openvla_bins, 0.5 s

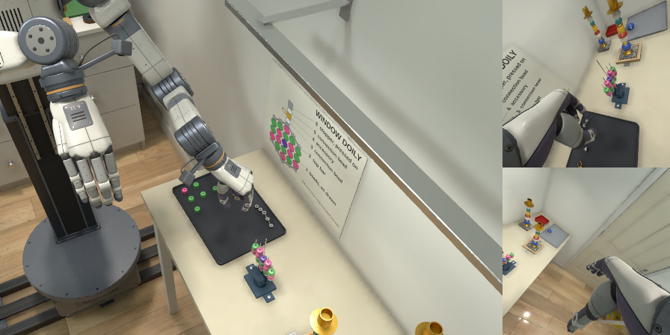R -249 7 786, -6 67 74, 47 67 -57, 96, tips 15 -12 123, 21 106 124, 4 106 125, -13 107 122, -28 104 102. L -40 96 1161, -5 67 74, -96 -24 15, 13, tips 15 -27 124, 15 -66 125, 6 -44 73, -10 -40 66, -21 -39 59. Camera 1095, 6 -67 -74

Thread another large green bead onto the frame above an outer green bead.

128 128 128 128 128 128 255 128 128 128 128 128 128 128 128 128 128 128 128 128 128 128 83 105 207 128 128 128 34 128 128 128 128 128 128 128 128 128 128 128 128 128 128 128
